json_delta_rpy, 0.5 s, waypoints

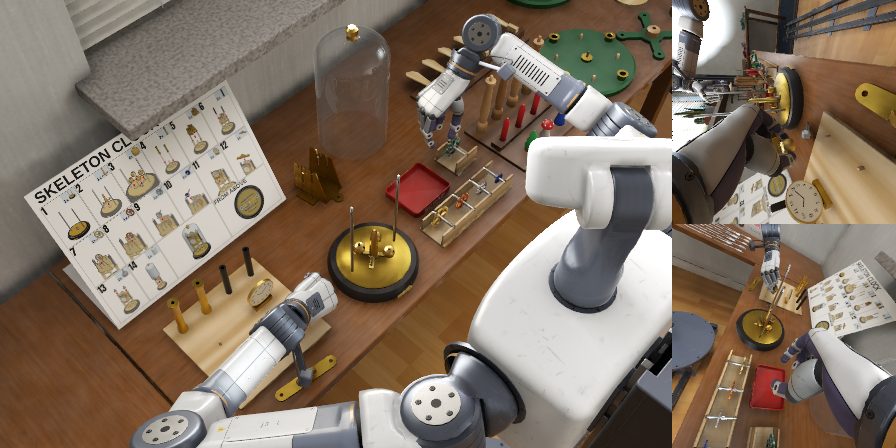R 510 -325 205, -17 5 -98, 26 97 0, 18, tips 15 24 124, 15 70 125, 7 43 74, -10 40 66, -21 39 59. L 492 78 79, 65 -21 -73, 29 96 -1, 11, tips 15 -29 124, 16 -64 125, 7 -45 63, -10 -42 56, -22 -42 51. Base. Camera -84 528 1322, 43 -40 -81, -70 -71 -2

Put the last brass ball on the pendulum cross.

{"right": {"position": {"x": -0.7, "y": 0.6, "z": 0.5}, "rotation": {"roll": 0.1, "pitch": 0.0, "yaw": 0.0}, "thumb": {"thumb_x": 0.2, "thumb_y": 0.4, "thumb_z": 0.0}, "index": {"index_x": -0.1, "index_y": -1.1, "index_z": 0.0}, "middle": {"middle_x": -0.1, "middle_y": 0.1, "middle_z": -0.3}, "ring": {"ring_x": -0.1, "ring_y": 0.1, "ring_z": -0.8}, "little": {"little_x": 0.3, "little_y": 0.0, "little_z": 0.0}}, "left": {"position": {"x": -41.6, "y": -113.4, "z": 10.0}, "rotation": {"roll": -0.8, "pitch": 0.8, "yaw": -18.7}, "grip": 0.00, "thumb": {"thumb_x": 0.6, "thumb_y": -8.2, "thumb_z": -2.3}, "index": {"index_x": 1.1, "index_y": 8.7, "index_z": -2.4}, "middle": {"middle_x": 0.0, "middle_y": 0.0, "middle_z": -0.1}, "ring": {"ring_x": 0.2, "ring_y": 0.1, "ring_z": 0.1}, "little": {"little_x": 0.6, "little_y": 0.7, "little_z": 0.2}}}
